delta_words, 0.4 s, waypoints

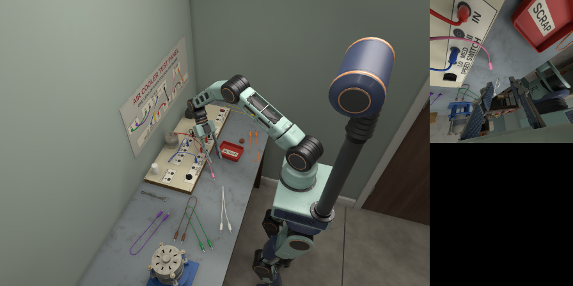R -25 1138 1000, 31 74 -60, 89 -1 46, 44. Base. Camera 1245, -1 72 69, 100 2 0

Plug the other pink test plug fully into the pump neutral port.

R left 9 down 43 near 28 tipnear 9 cw 9 tipright 3 B500500500
